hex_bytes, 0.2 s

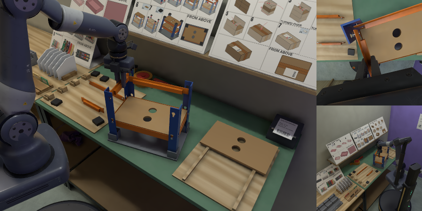R -143 572 873, 1 100 0, 94 -1 -35, 12. Base. Camera 817, 1 62 79, 100 -2 0

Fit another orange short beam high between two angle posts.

7FC7CB877800800800FF3800800800
